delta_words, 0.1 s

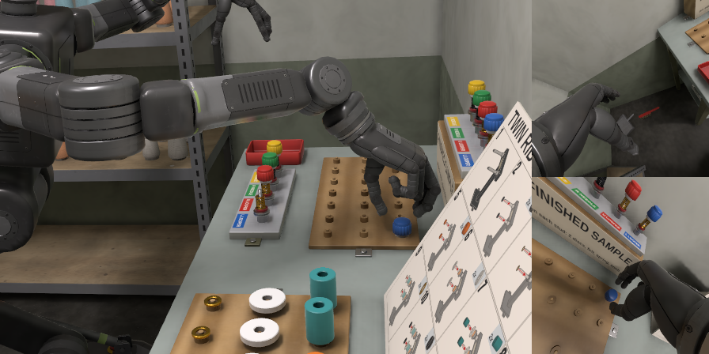R 168 451 928, 3 100 -1, 99 -3 -14, 37, tips 15 21 124, 23 72 125, 6 73 125, -10 40 66, -22 39 60. L -79 311 1562, 0 100 0, -99 0 -12, 96, tips 15 12 123, 21 -106 124, 4 -106 125, -13 -107 122, -28 -104 102. Base. Camera 508, -3 39 92, 100 7 0

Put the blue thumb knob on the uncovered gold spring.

R down 1 tipaway 0 close 1t500500500i500500500m500500500r500500501l500500500 L right 0 B500500500
